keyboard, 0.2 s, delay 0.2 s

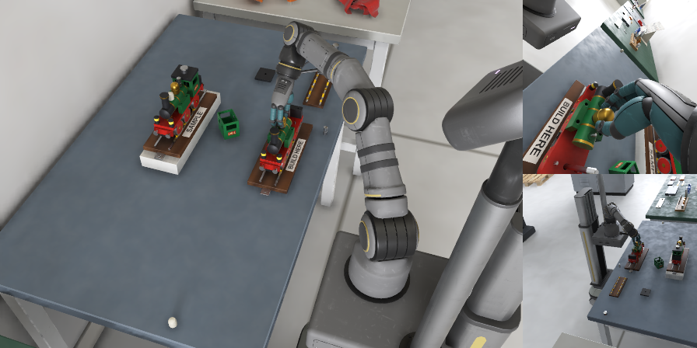R 45 924 1037, 0 100 0, -50 0 -87, 17, tips 13 23 104, 20 53 105, 5 54 105. Base. Camera 1061, -1 74 68, 100 1 0

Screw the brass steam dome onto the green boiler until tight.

> e23 x15 thumb 0 1 0 middle 0 0 1
